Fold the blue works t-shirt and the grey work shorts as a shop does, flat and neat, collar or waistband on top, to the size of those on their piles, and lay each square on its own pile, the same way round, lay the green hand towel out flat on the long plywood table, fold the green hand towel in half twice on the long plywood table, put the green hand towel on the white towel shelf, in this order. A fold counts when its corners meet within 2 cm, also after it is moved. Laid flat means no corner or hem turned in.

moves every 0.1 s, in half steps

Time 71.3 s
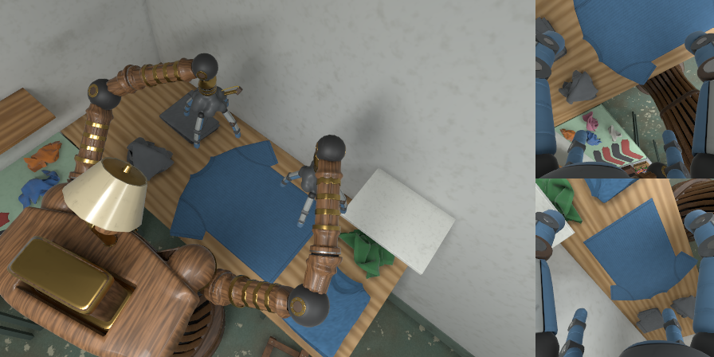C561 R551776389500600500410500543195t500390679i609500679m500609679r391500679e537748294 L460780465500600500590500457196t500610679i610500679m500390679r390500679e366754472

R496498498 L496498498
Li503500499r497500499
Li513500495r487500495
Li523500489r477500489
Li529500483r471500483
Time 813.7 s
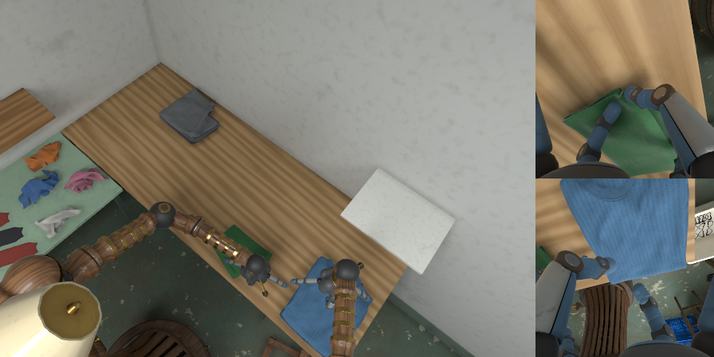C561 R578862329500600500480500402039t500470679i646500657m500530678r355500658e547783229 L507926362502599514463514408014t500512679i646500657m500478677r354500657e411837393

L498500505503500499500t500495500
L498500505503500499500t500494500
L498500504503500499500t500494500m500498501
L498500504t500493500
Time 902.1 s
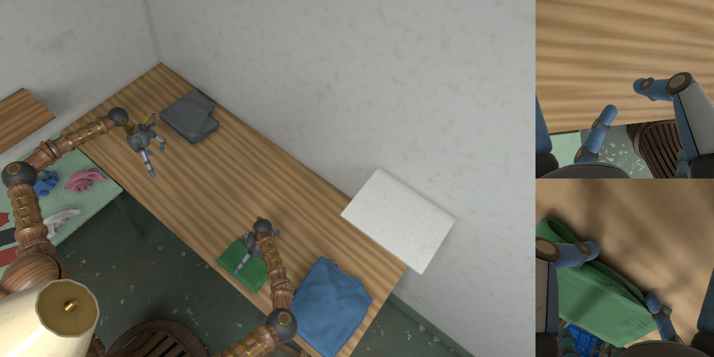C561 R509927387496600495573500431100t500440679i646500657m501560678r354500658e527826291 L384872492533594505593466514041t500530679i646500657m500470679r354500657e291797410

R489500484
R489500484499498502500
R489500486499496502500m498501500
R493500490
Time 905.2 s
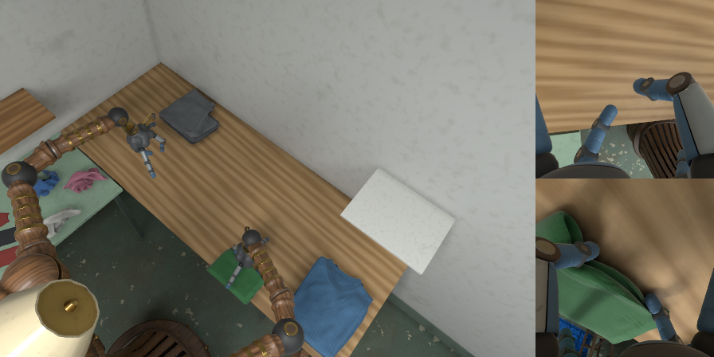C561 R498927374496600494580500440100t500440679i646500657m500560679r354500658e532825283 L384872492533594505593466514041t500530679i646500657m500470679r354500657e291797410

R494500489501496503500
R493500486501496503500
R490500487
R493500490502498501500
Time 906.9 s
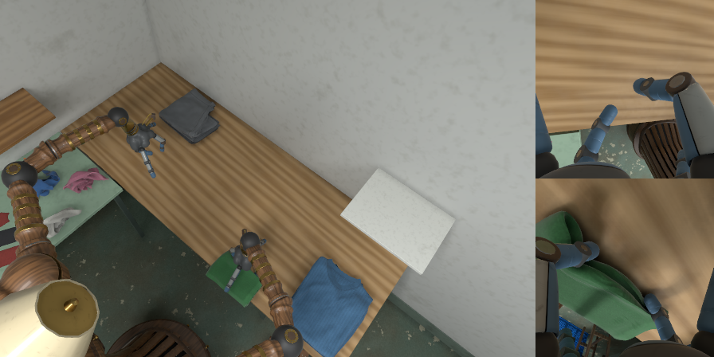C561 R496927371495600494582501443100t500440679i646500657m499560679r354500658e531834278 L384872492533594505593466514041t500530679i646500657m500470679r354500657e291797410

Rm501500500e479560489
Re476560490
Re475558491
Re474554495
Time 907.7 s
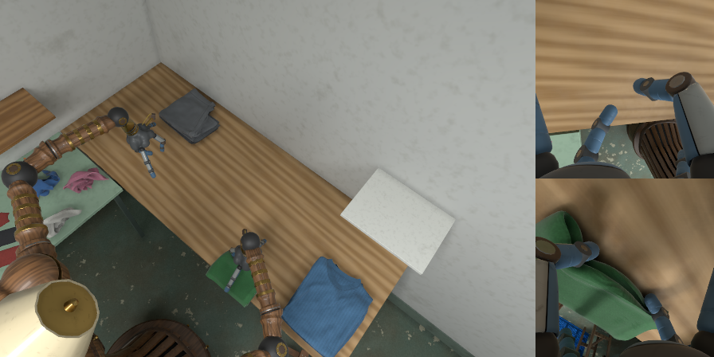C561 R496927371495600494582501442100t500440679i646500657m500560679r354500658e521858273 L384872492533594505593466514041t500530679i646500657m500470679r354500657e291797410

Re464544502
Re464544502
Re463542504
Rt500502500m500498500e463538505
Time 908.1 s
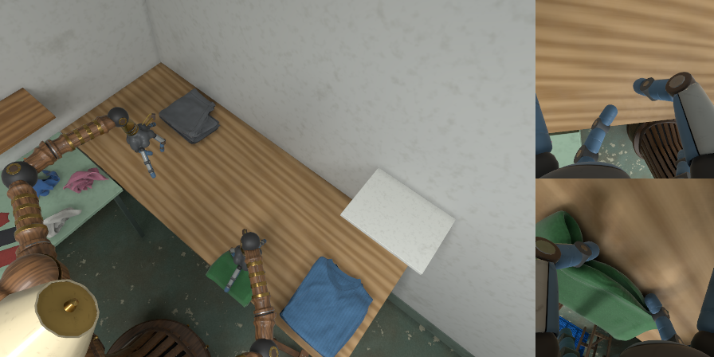C561 R496927371495600494582501442100t500440679i646500657m500560679r354500658e513867272 L384872492533594505593466514041t500530679i646500657m500470679r354500657e291797410

R504498502t500508500m500493500e472524509
R506496507t500512500m500489500e484510512
R509488508503500499500t500511500m500489500e494498513
R508478506503502499500t500504499i499500501m500494499r501500501
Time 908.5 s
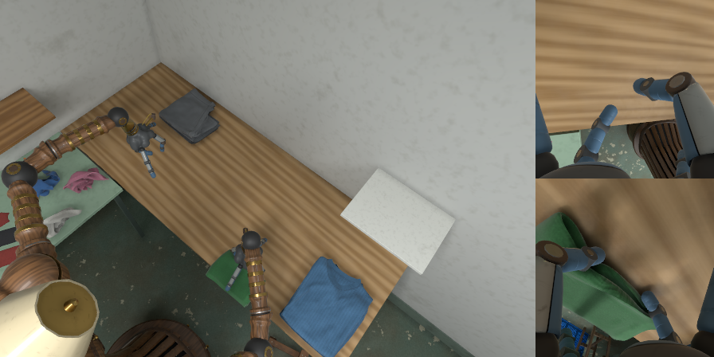C561 R497926373495600495582501442079t500452679i646500657m500550679r354500658e509871273 L384872493533594505593466514041t500530679i646500657m500470679r354500657e291797410

R508460501506504501500t500509497i493500506m500486496r504500504
R506444496509506500500t500501500i500501500m500498500r500500499
R507436490509508500500t500503500i499500500m500496500r500500499
R507438488508508501500t500497502i503500497m500504502r497500497
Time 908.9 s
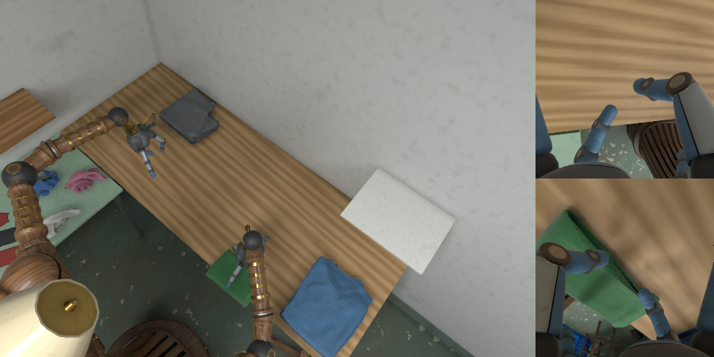C561 R499915373495600500579504439067t500456678i644500659m500543677r356500659e512869271 L384872492533594505593466514041t500530679i646500657m500470679r354500657e291797410

R509450489510510502500e504504486
R508464486513514506500
R504474480515516506500
R503478473516518509500
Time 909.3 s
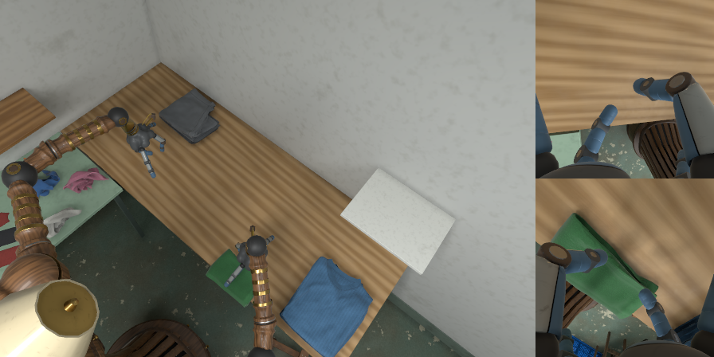C561 R500906370492599511572513432071t500454679i645500658m500545678r354500657e512872265 L384872493533594505593466514041t500530679i646500657m500470679r354500657e291797410

R500482465518518510500
R498484460518518510500
R495484456518518510500
R494486454518518510500
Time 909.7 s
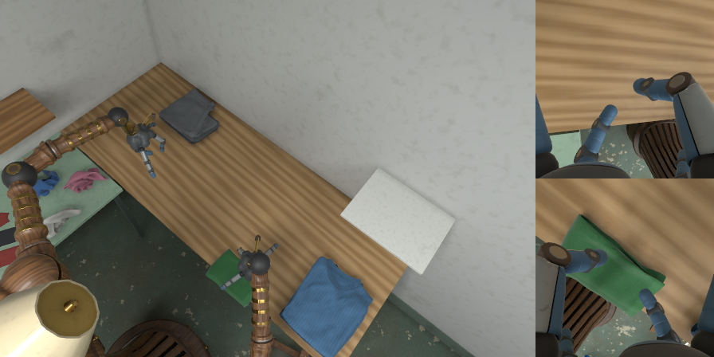C561 R500902363488596526560528425071t500454679i645500658m500545678r354500657e506882251 L384872492533594505593466514041t500530679i646500657m500470679r354500657e291797410

R493488451516520509500
R491490450516520509500
R489492451515518511500e428550455
R490494452515518511500e418548462
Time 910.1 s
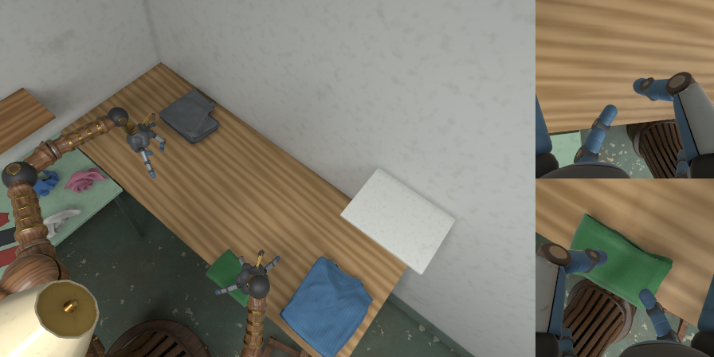C561 R498899353486590540546542422071t500454679i645500658m500545678r354500657e492893239 L384872492533594505593466514041t500530679i646500657m500470679r354500657e291797410

R491496457516518509500e412546466
R492498459516518507500e405544473
R491502466515516506500
R493506471514514504500
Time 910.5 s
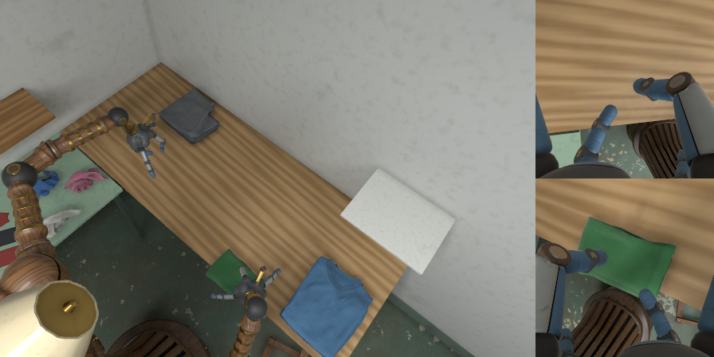C561 R496898345486583554532555423071t500454679i645500658m500545678r354500657e469904232 L384872492533594505593466514041t500530679i646500657m500470679r354500657e292797410

R494506473514512502500
R495506476513510501500
R494506478509508500500
R494508480509508500500e393502549
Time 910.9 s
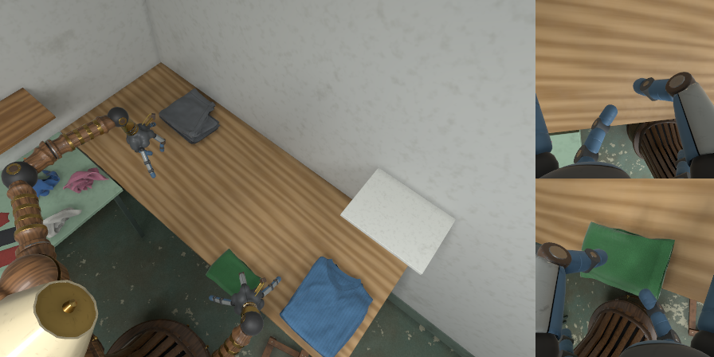C561 R496899340490577564525564427071t500454679i645500658m500545678r354500657e440908240 L384872492533594505593466514041t500530679i646500657m500470679r354500657e292797410

R493510477509510500500e397494545
R490514474511510500500e393486540
R491518470513512501500e392480533
R490524467517514501500e389474528
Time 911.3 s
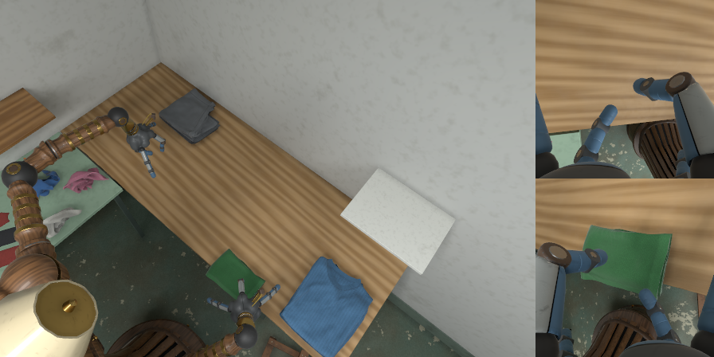C561 R494902335495570572518571432071t500454679i645500658m500545678r354500657e415905250 L384872492533594505593466514041t500530679i646500657m500470679r354500657e292797410

R489526465519516502500e387466529
R488530467519518502500e392458531
R489532471519518502500e404456530
R492534474519518502500e416452537
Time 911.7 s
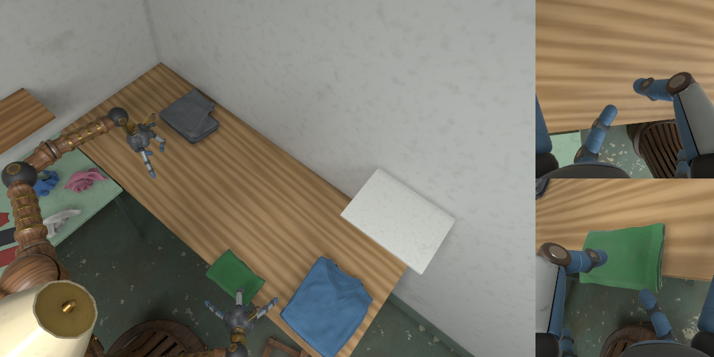C561 R492908329504557582509581443071t500454679i645500658m500545678r354500657e390896257 L384872492533594505593466514041t500530679i646500657m500470679r354500657e292797410

R492534479519518502500e426446555
R491536485517516501500e440448552
R493538490515514500500e455460533
R495544491513514499500e466468522
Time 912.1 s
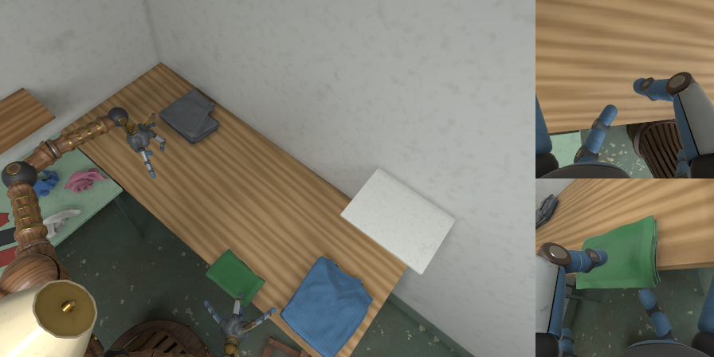C561 R491915326514545588502589454071t500454679i645500658m500545678r354500657e377886266 L384872493533594505593466514041t500530679i646500657m500470679r354500657e292797410

R497554492512512499500e475470533
R498552495510510498500e485478529
R497544497507508499500e491486516
R497534497504506500500
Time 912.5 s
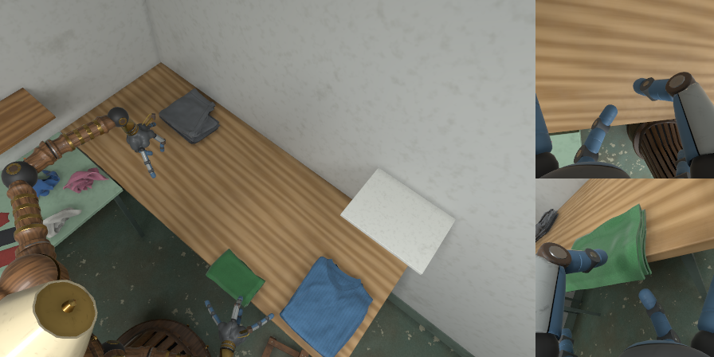C561 R490926325522538590500592461071t500454679i645500658m500545678r354500657e374881271 L384872492533594505593466514041t500530679i646500657m500470679r354500657e292797410

R499520497
R502510496502502501500
hold
hold
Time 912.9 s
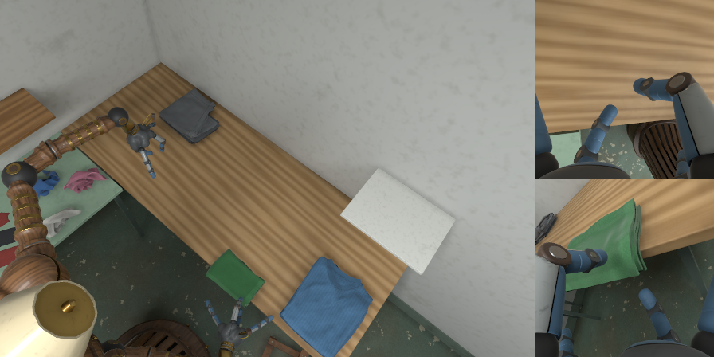C561 R491929325524536590499593463071t500454679i645500658m500545678r354500657e373881271 L384872492533594505593466514041t500530679i646500657m500470679r354500657e292797410

R500500500
R500502509
R504502517
R505504518e502498510
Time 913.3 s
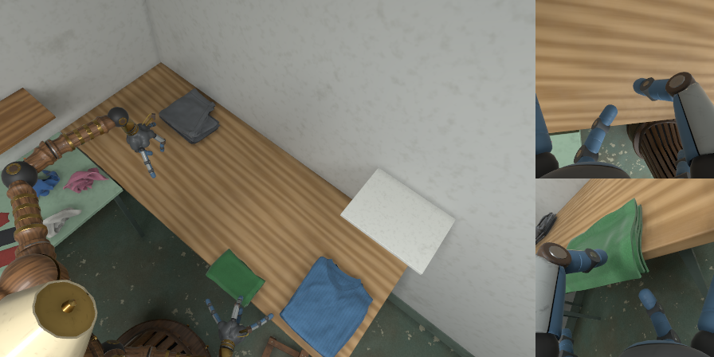C561 R491930328523537590499593463071t500454679i645500658m500545678r354500657e374881271 L384872492533594505593466514041t500530679i646500657m500470679r354500657e292797410

R505502518e504498511
R505502518e503498508
R504502517
R504500517
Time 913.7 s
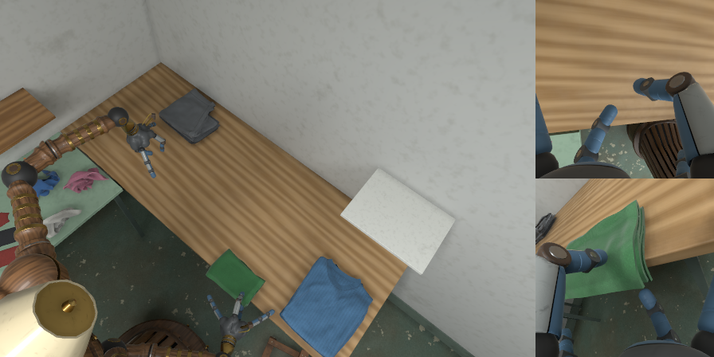C561 R492931332523537590499593463071t500454679i645500658m500545678r354500657e375881273 L384872492533594505593466514041t500530679i646500657m500470679r354500657e292797410

R506498516
R506498516
R505498518e502498510
R504498515
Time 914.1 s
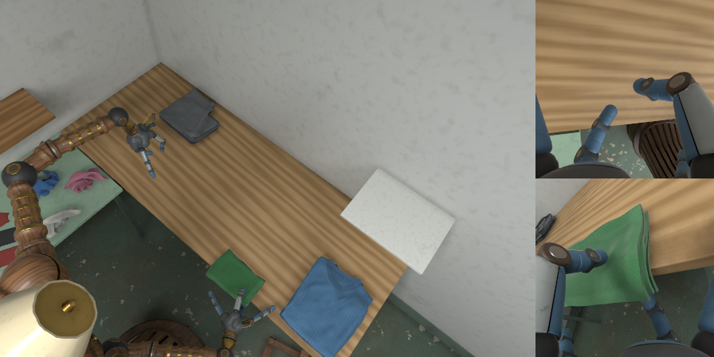C561 R493931336523537590499593463071t500454679i645500658m500545678r354500657e376882273 L384872492533594505593466514041t500530679i646500657m500470679r354500657e292797410

R503498512
R502498510
R502498505
hold
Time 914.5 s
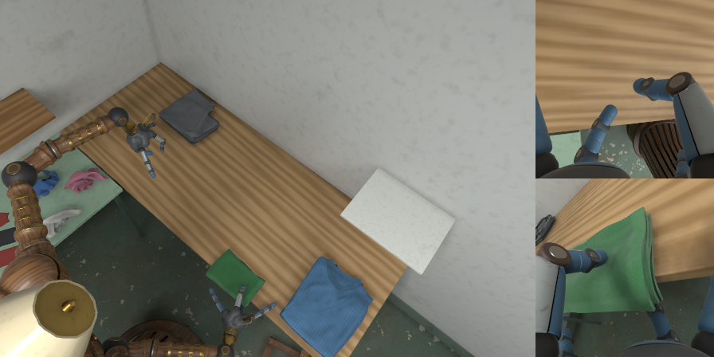C561 R494930339523537590499593463071t500454679i645500658m500545678r354500657e376882274 L384872492533594505593466514041t500530679i646500657m500470679r354500657e292797410

R499494497
R498490495
R498486495
R498486495e495494507
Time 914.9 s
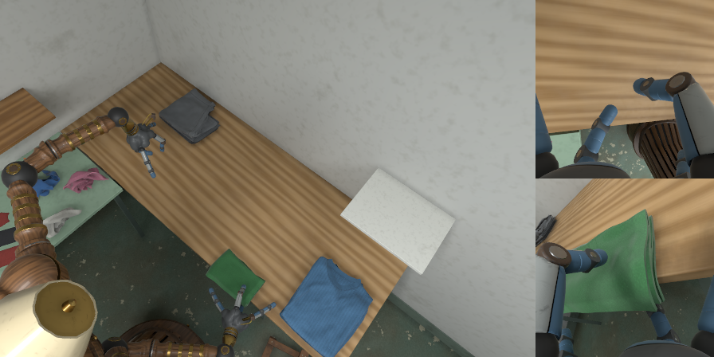C561 R493929339523537590499593463071t500454679i645500658m500545678r354500657e375881273 L384872492533594505593466514041t500530679i646500657m500470679r354500657e292797410

R498486495e496492509
R500488496
R499488497
R499488497
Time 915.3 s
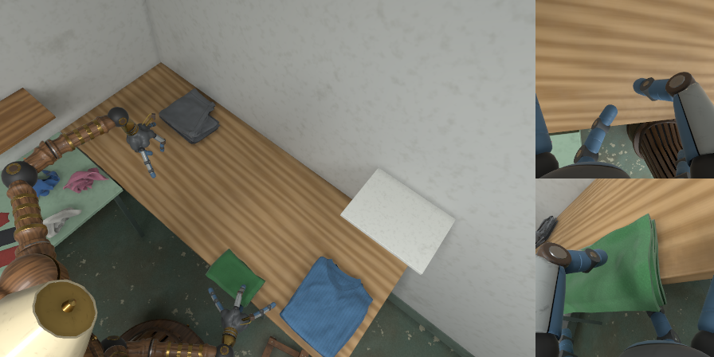C561 R493926338523537590499593462071t500454679i645500658m500545678r354500657e375880274 L384872492533594505593466514041t500530679i646500657m500470679r354500657e292797410

R498488495
R500488496
R499490497
R499494497
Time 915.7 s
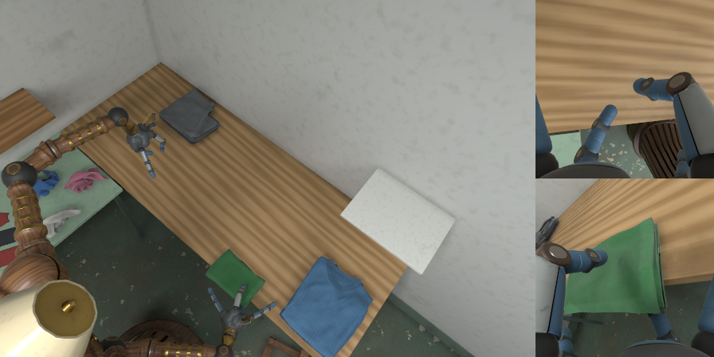C561 R493924338523537590499593462071t500454679i645500658m500545678r354500657e374880274 L384872492533594505593466514041t500530679i646500657m500470679r354500657e292797410

hold
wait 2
Rt500503500m500498501
R500500496t500505500m500496501
R501502494t500505500m500495500
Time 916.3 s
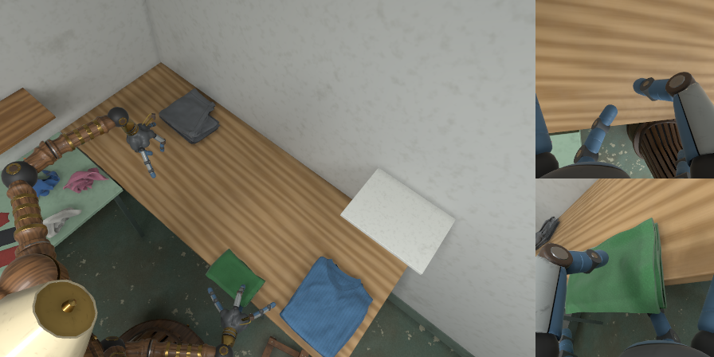C561 R493924338523537590499593463067t500457679i645500658m500544679r354500657e374880274 L384872492533594505593466514041t500530679i646500657m500470679r354500657e292797410

Rt500505500m500494500
R500502496t500505500m500494500
R500502496t500505500m500494500
R500502496t500505500m500494500
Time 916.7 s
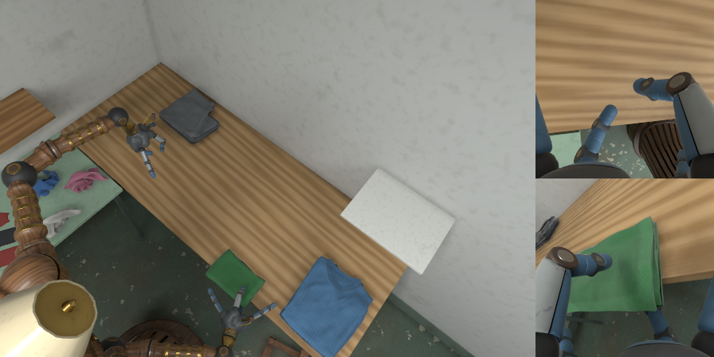C561 R493924337523537590499593463054t500464679i645500658m500537679r354500657e374880274 L384872492533594505593466514041t500530679i646500657m500470679r354500657e292797410

R500502496t500505500m500494500e499498506
R501502494t500505500m500494500e501498507
R501502494t500505500m500494500
Rt500505500m500494499
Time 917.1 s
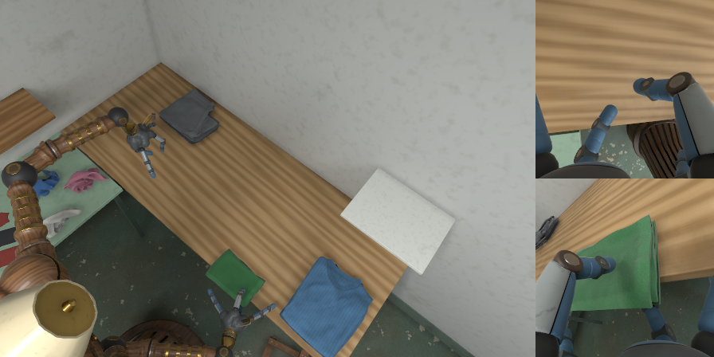C561 R493925337523537590499593463041t500470679i645500658m500531680r354500657e374880274 L384872492533594505593466514041t500530679i646500657m500470679r354500657e292797410

R500502496t500505500m500493499
R500502496t500505500m500494500
R502502496t500505500m500495500
R502502496t500505500m500495500
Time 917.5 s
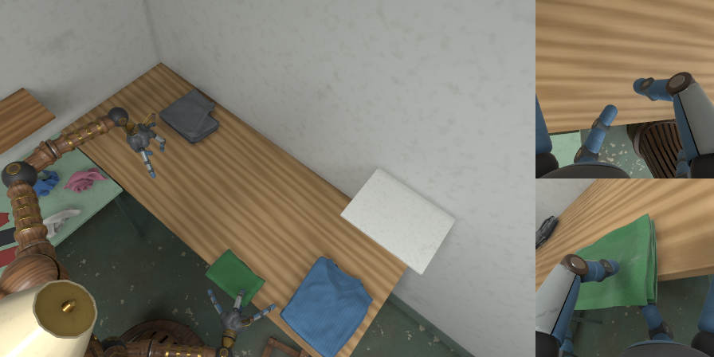C561 R493926336523537590499593463028t500476679i645500658m500524679r354500657e374881274 L384872492533594505593466514041t500530679i646500657m500470679r354500657e292797410

R500502496t500505500m500494500
R500502496t500505500m500494500
R500500496t500505500m500493499
R500500496t500506500m500493499
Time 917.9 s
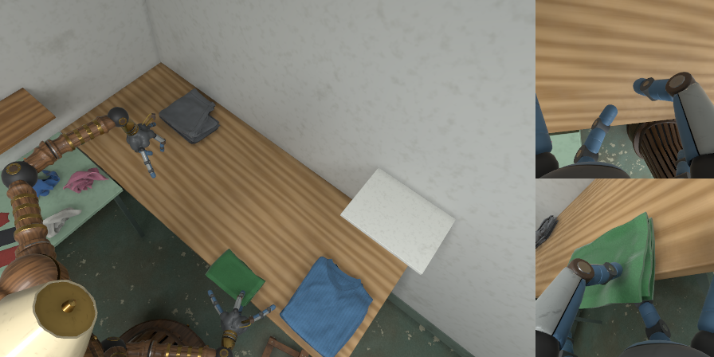C561 R493926336523537590499593463016t500483679i645500658m500518680r354500657e374881274 L384872492533594505593466514041t500530679i646500657m500470679r354500657e292797410

R500502496t500506499m500493499
R501502494t500507499m500494499
Rt500507499m500493499
R502500496t500506497m500492496r501500501
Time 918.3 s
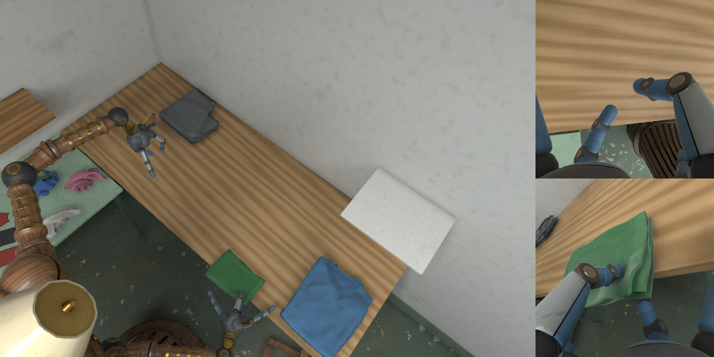C561 R493927335523537590499593463009t500486681i645500658m500515681r354500657e375881273 L384872492533594505593466514041t500530679i646500657m500470679r354500657e292797410

Rt500513493i496500504m500483491r505500505
R501500498t500518489i493500506m500475485r508500506
Rt500515492i492500506m500481489r508500506
Rt500511494i492500506m500487493r508500506
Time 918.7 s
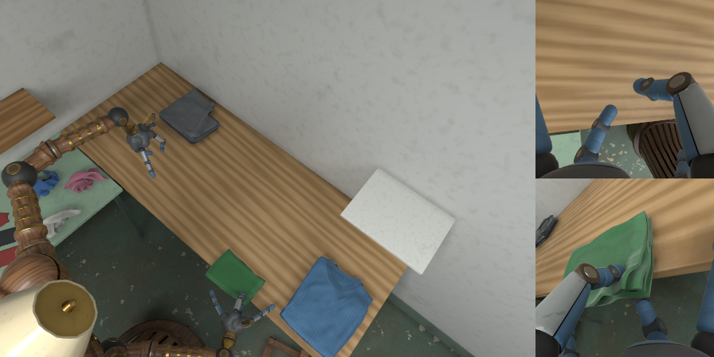C561 R493927335523537590499593463007t500487680i639500663m500513680r362500663e375881273 L384872492533594505593466514041t500530679i646500657m500470679r354500657e292797410

Ri492500506r508500506
Ri492500505r508500505
Ri492500505r508500505
Ri492500505r508500505 L500498496t500502500m500498500
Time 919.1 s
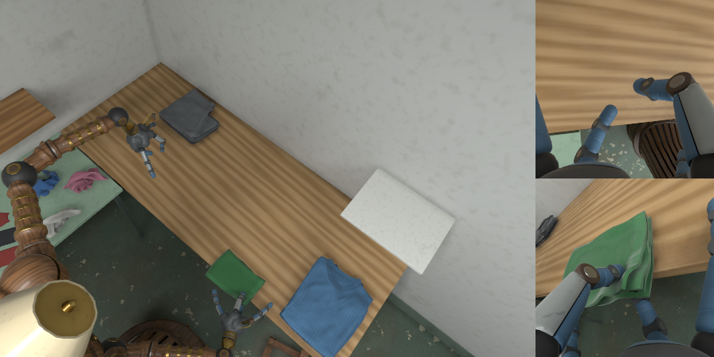C561 R493927335523537590499593463007t500486681i629500670m500513680r371500670e375881273 L384872492533594505593466514041t500530679i646500657m500470679r354500657e292797410

Ri492500505r508500505 L500500489501502498500t500508500m500492500
Ri491500505r509500505 L503504479500504496500t500513500m500487500
R499496497497500501500i493500504r507500504 L506508461501504494500t500515500m500485500
R501496498i495500502r505500502 L510514443502506490500
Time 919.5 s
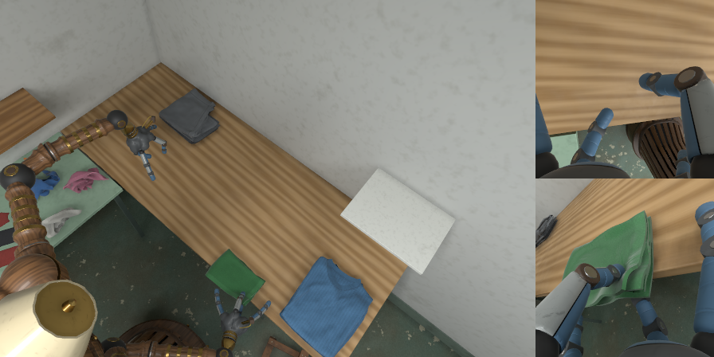C561 R493927335523538590499592462007t500486681i620500675m500513680r381500676e374881273 L385874488536593505592464511065t500543679i646500657m500458679r354500657e289799408

R501494498497500501500i496500501r504500501 L511522424502510486500
R501494498497498503500 L513528410501512483500
R501494498e506500507 L516530404501512483500
R502494496497500503500 L518530403502512481500
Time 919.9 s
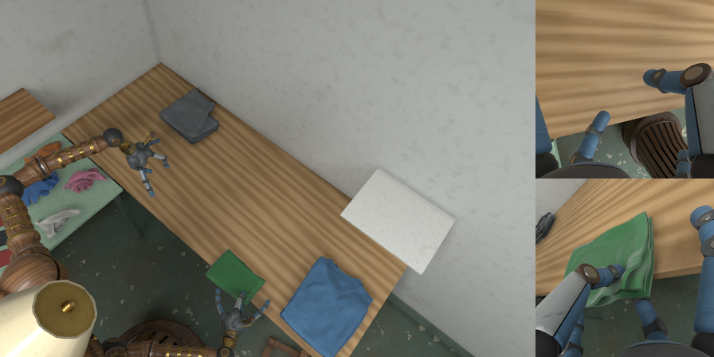C561 R493926335522540589498592460007t500486680i615500677m500513680r385500677e375881274 L388880470547588503588453503076t500548679i646500657m500453679r354500657e277807400

R501494498497500503500 L520532404502514481500
R501494498497498503500 L519532406501514483500
R501494498497498503500 L521532407499512482500
R501494498498500504500 L521534407500512480500
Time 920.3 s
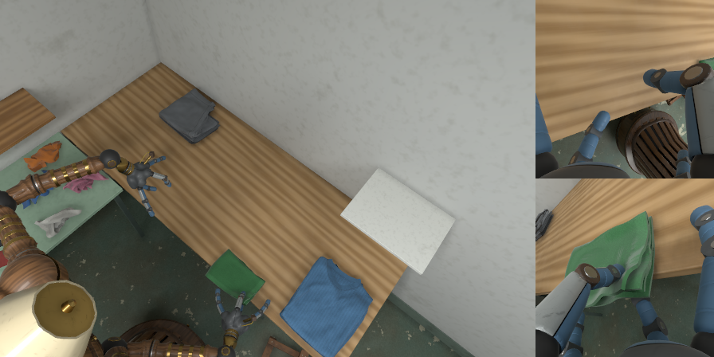C561 R493925335520543588496590457007t500486680i615500677m500513680r385500677e376882274 L394887449559581500581442494076t500548679i646500657m500453679r354500657e268819389

R501496498498500504500 L523534407502514481500
R501494498497498503500 L525536408501514483500
R501494498497498503500 L529536410501512483500e490570454
R501494498497500503500 L531536413501512483500e494570454
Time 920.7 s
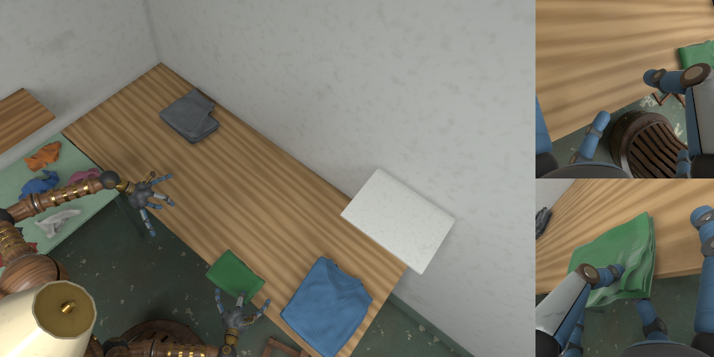C561 R493924335519546587494589455007t500486680i615500677m500513680r385500677e377882274 L400895429569572495571431485076t500548679i646500657m500453679r354500657e263834378

R502494496 L533536414499510487500e498560460
R501494498499498502500 L533538414500508489500
R501496498497498503500 L538540414500508489500e502528481
R502496496 L541538416500508489500e501488512
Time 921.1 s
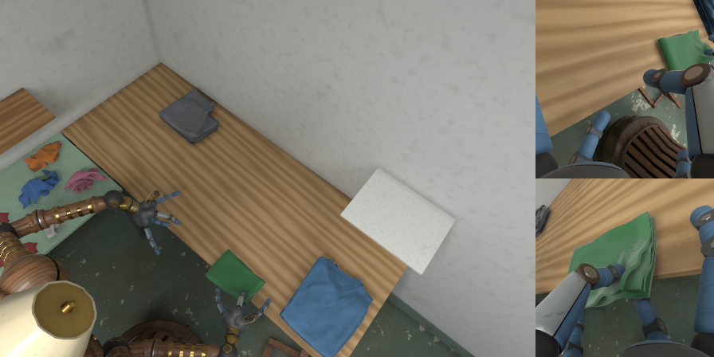C561 R493923335517548586493588453007t500486680i615500677m500513680r385500677e378883274 L409904410575565491563425480076t500548679i646500657m500453679r354500657e263844371

R501496498499500502500 L541540417502508490500e506462536
R501496498498500504500 L540542419502508490500e514480532
R501494498 L542542420500508489500e519520511
R501494498497498501500 L544542419500508489500e523550493
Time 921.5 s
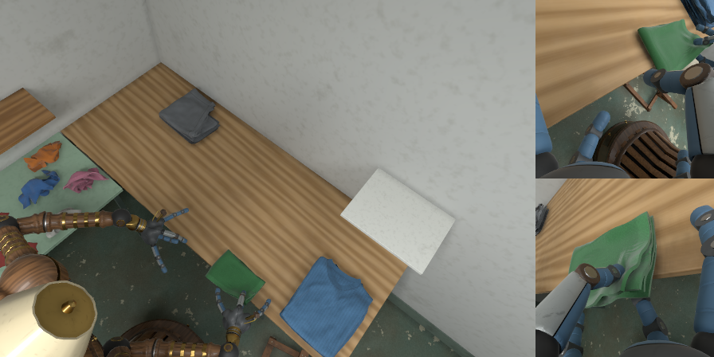C561 R493922335516549585491587451007t500487680i615500677m500513680r385500677e378883274 L419913393580559487555420476076t500548679i646500657m500453679r354500657e266842376

R501494498497498501500 L546540420500508489500e526560485
R502496496497500503500 L547542422500508489500e529562484
R501496498 L547544422502508490500e531560483
R501496498499498502500 L546542424502508490500e536542503
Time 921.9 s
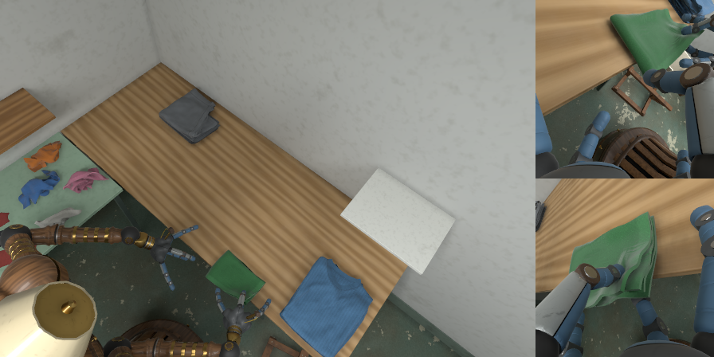C561 R494921335515552584490586449007t500487680i615500677m500513680r385500677e379884274 L430923375584552482546416471076t500548679i646500657m500453679r354500657e272856372

R499496497499498502500 L540534434501506492500e537520521
R501498498499500502500 L531528450501506494500e530516515
R501498498t500511495 L522518466501504494500e520516504
L511510479e511512500
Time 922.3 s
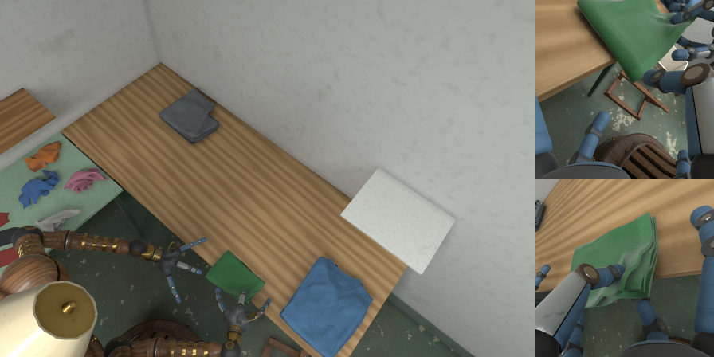C561 R494921335514553584490585449007t500487680i615500677m500513680r385500677e380884274 L437929364586547479540414469076t500548679i646500657m500453679r354500657e279861374

L505502489
R499498497
hold
hold
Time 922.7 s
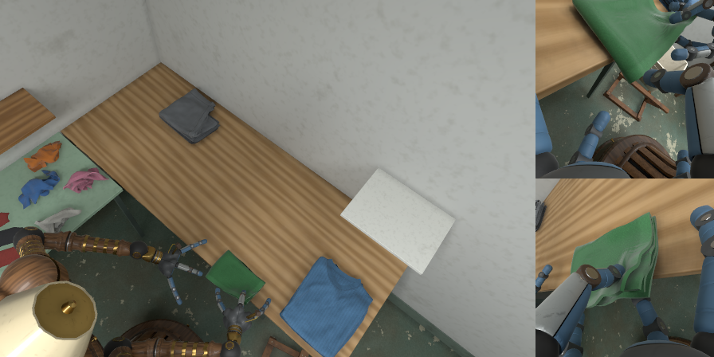C561 R493921335514552584490585449007t500487681i615500677m500514681r385500677e380884274 L438930363586547479540414469076t500548679i646500657m500453679r354500657e279862374

L505500498
L511500496
L521498492
L533498490
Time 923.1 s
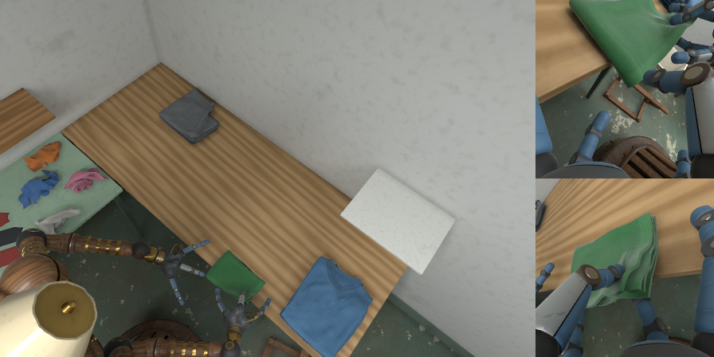C561 R493921335514552584490585449007t500487681i615500677m500514681r385500677e380884274 L441930362586547479540414469076t500548679i646500657m500453679r354500657e281865373

L543498491
L548498490
L548498490
L544498489
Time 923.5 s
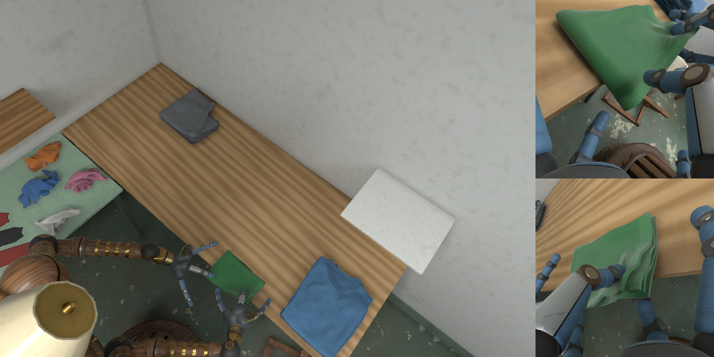C561 R494921335514553584490585449007t500487681i615500677m500514681r385500677e380884274 L452930361586547479540414469076t500548679i646500657m500453679r354500657e289874371

L540496489
L539496491
L536498492
L532496492
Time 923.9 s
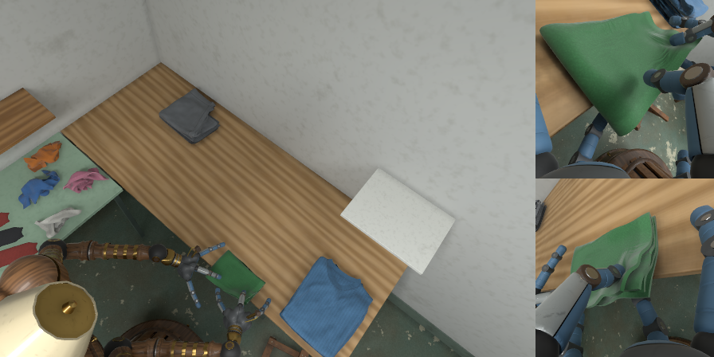C561 R494921335514553584490585449007t500487681i615500677m500514681r385500677e380884274 L460929360586547479540414469076t500548679i646500657m500453679r354500657e296880368

L523488493
L518480495
L511480496
L506486496e505506493
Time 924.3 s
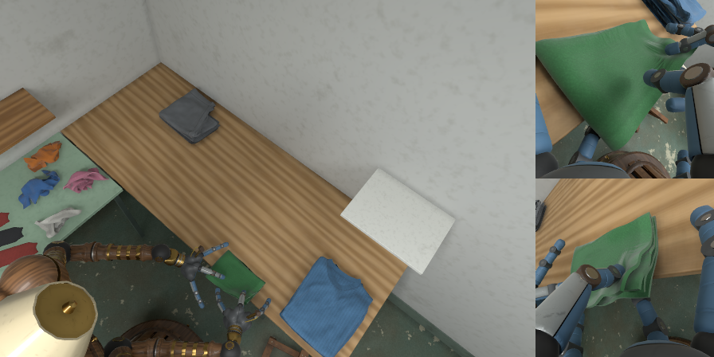C561 R493921335514552584490585449007t500487681i615500677m500514681r385500677e380884274 L464926359586547479540414469076t500548679i646500657m500453679r354500657e300883367

Le502504495
hold
hold
L499498497t500495500m500506500
L499496497
